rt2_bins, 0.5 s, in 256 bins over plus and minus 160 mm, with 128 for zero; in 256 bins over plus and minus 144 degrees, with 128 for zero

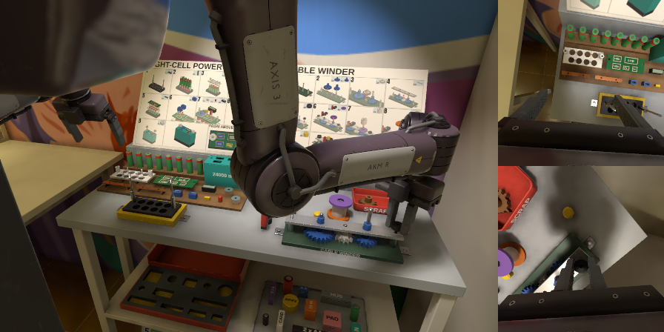R 342 -507 69, 0 0 -100, -69 -72 0, 22. L 409 218 184, 34 0 -94, 0 -100 0, 110. Base. Camera -238 -291 457, 89 16 -43, 19 -98 1

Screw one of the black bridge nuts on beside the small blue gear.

0 128 128 124 128 128 128 254 128 128 128 128 128 128 0 128 128 128
